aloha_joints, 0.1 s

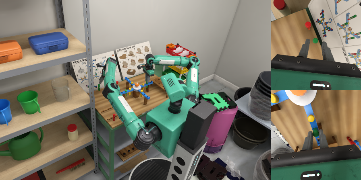R joints 124 55 -107 110 -69 94 -20, 518 -285 149, 0 0 -100, 96 -30 0, 17. L joints 106 -7 -108 38 -92 91 -87, 799 7 122, 30 34 -89, 76 -65 1, 34. Torso joints 454. Base. Camera -418 921 1166, 53 -60 -60, -71 -70 7
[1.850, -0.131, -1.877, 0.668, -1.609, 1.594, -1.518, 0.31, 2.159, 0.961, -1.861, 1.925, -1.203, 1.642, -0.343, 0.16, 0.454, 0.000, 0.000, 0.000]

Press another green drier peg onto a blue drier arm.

[1.851, -0.131, -1.877, 0.669, -1.609, 1.594, -1.518, 0.31, 2.137, 0.968, -1.879, 1.944, -1.228, 1.608, -0.338, 0.00, 0.454, 0.000, 0.000, 0.000]
